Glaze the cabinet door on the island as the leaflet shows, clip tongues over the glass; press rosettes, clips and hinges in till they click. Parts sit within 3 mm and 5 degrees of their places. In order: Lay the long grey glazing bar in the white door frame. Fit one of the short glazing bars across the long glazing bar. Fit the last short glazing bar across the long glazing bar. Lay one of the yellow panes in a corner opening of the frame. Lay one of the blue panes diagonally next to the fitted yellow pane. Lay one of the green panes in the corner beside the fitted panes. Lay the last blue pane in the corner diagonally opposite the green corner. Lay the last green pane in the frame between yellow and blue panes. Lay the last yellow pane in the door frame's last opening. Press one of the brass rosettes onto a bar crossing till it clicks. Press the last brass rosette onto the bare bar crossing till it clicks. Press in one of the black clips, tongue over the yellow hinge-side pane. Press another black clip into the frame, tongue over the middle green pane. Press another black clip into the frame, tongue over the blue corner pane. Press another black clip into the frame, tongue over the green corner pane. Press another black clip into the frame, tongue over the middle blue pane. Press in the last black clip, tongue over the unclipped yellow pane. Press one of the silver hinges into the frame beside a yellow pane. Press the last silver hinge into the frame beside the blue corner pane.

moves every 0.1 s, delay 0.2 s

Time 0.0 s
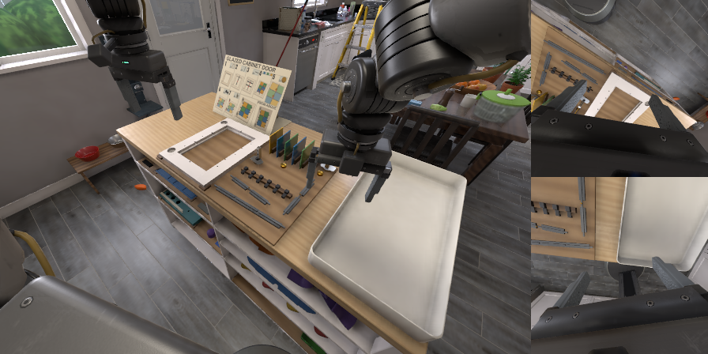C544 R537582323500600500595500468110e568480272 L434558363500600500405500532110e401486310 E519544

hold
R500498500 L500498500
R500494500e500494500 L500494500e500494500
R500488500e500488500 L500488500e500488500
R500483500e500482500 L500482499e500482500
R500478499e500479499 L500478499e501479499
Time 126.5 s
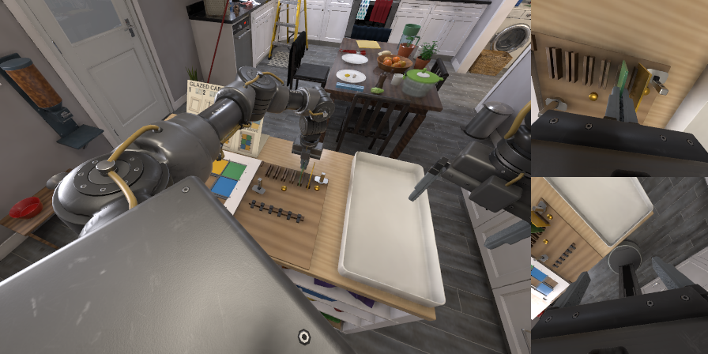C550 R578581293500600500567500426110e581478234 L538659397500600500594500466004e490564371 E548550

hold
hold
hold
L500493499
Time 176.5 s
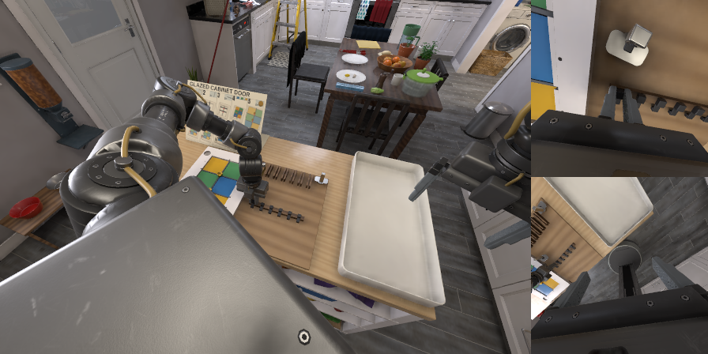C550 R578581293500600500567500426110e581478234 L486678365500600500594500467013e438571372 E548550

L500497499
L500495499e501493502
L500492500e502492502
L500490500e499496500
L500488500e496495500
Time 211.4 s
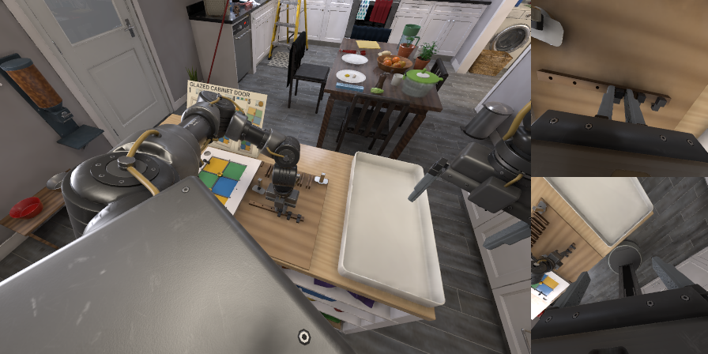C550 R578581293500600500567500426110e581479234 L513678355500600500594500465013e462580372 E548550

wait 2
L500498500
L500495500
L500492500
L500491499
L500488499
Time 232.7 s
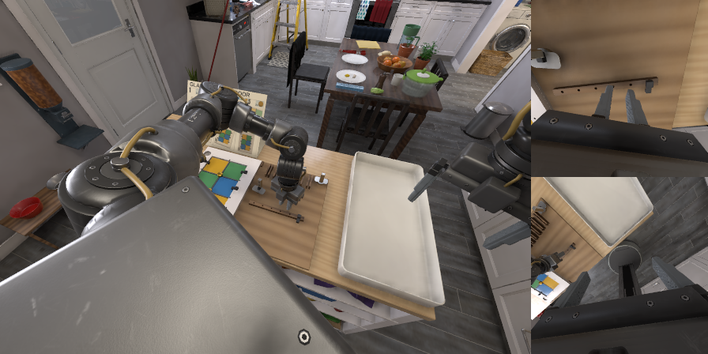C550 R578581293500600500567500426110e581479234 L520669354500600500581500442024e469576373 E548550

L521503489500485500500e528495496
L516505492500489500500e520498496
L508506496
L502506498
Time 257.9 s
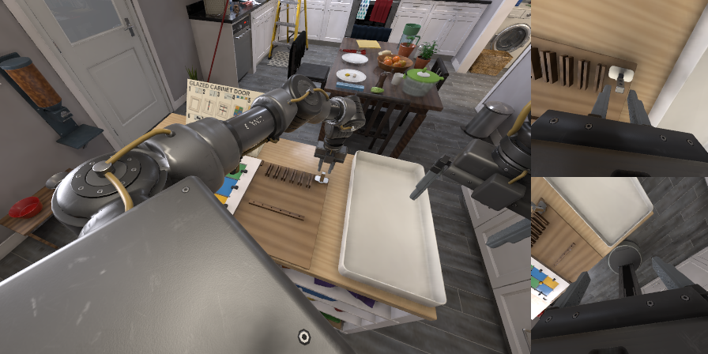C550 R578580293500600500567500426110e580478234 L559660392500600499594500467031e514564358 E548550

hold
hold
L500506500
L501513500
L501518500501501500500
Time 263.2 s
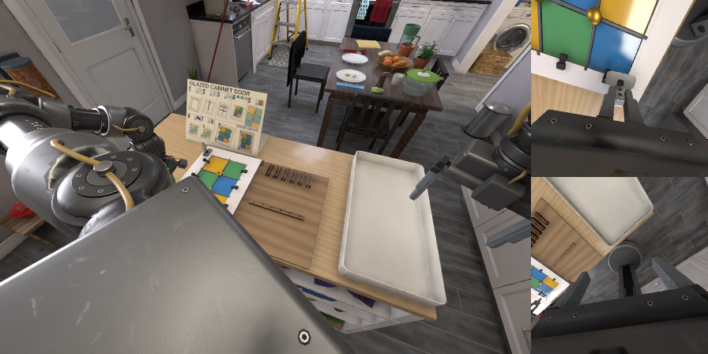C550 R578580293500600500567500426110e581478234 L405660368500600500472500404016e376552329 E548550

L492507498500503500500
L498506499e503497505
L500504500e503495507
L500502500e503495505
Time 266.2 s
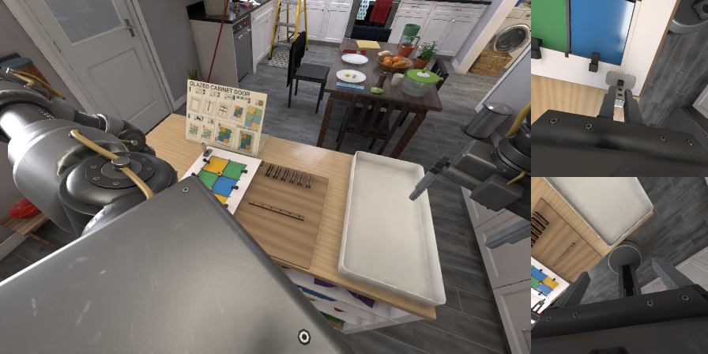C550 R578580293500600500567500426110e580478234 L398668367500600500466500406016e380548336 E548550

L501499500500500499515
hold
hold
hold
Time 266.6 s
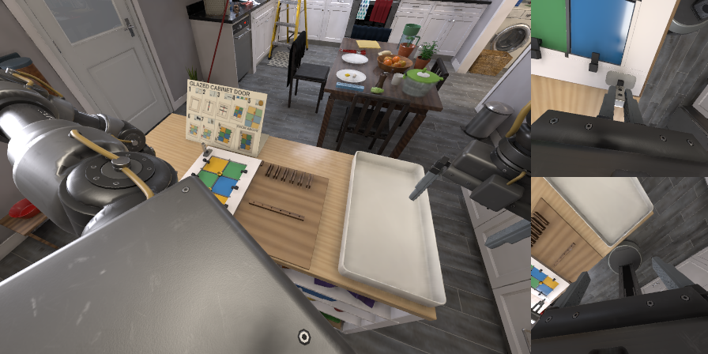C550 R578580293500600500567500426110e581478234 L399668366500600500466500406016e380548335 E548550

hold
hold
L500493500
L500484500
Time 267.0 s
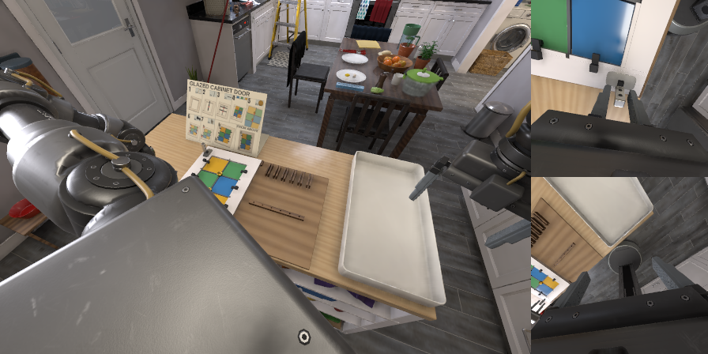C550 R578580293500600500567500426110e580478234 L399668367500600500466500406031e380548335 E548550

L499471499
L499460499
L499453499
L498452500500500500540e492482480
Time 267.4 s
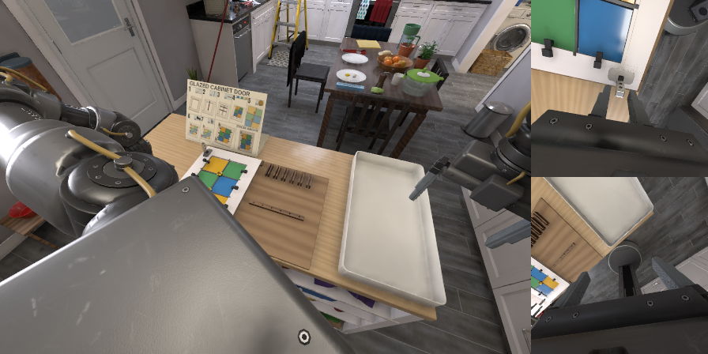C550 R578580293500600500567500426110e581478234 L399657367501600501466501406031e377543329 E548550

L495456501e493485481
L493462503499500500500e495486485
L490471504
L489481504
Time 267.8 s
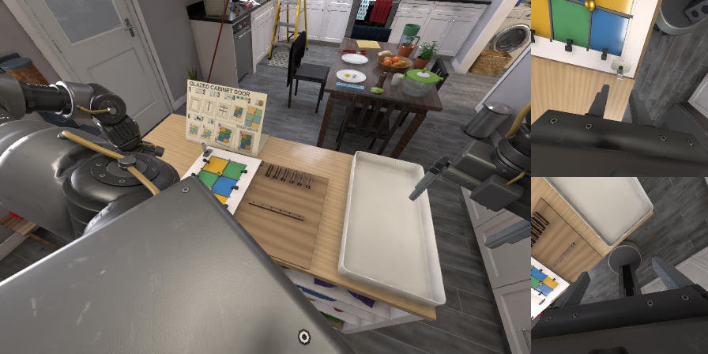C550 R578580293500600500567500426110e580478234 L397638367500600501466501406051e373535321 E548550

L489490504
L492496503
L496499501
hold
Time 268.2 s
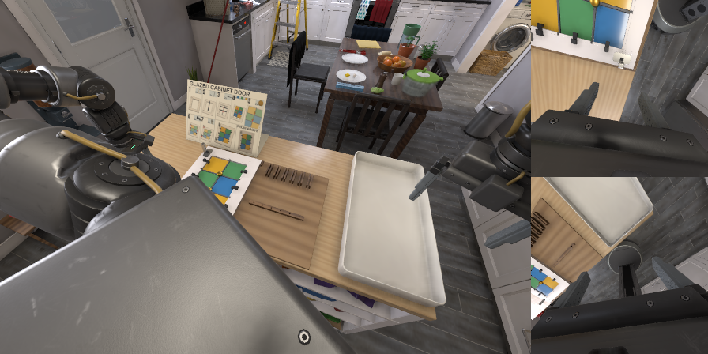C550 R578580293500600500567500426110e581478234 L392633369501600500466500406071e373533319 E548550

hold
hold
hold
hold
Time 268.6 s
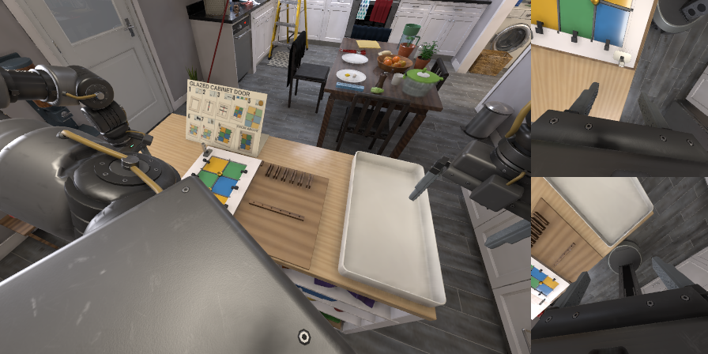C550 R578580293500600500567500426110e581478234 L392633369500600500466500406071e373533319 E548550

hold
L500500500
hold
hold
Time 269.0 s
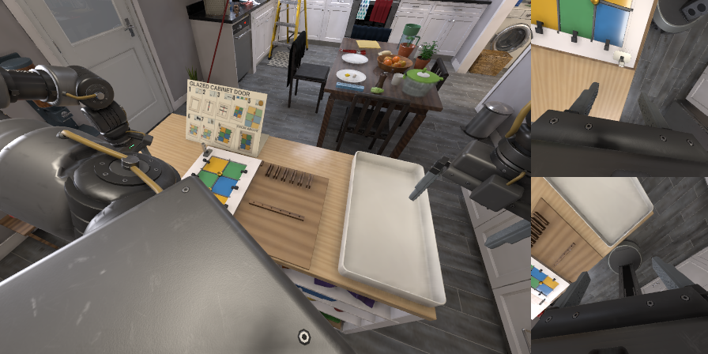C550 R578580293500600500567500426110e581478234 L392633369500600500466500406071e373533319 E548550

done
